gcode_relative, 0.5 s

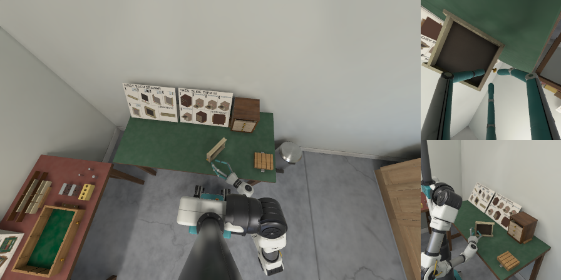R 323 12 94, 60 78 -16, -79 61 3, 36, tips 0 -25 199, 21 13 199, -21 13 199. Base. Camera 30 0 1181, 40 5 -92, 12 -99 0

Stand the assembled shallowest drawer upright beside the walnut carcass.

G91 G1 X1.3 Y0.4 Z-0.6 A-0.1 B-0.2 C0.1 S36.2
